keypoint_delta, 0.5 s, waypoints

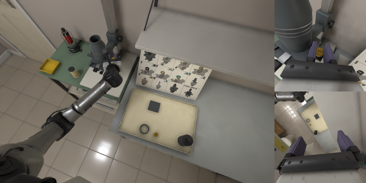R 144 106 308, -12 99 12, 61 -2 79, 94. L -140 596 477, -13 31 94, 99 0 13, 22. Base. Head 24 66. Camera 817, 0 91 41, 100 0 0

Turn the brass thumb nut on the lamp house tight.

R500500500 L458500503564500485609500506 B500500500
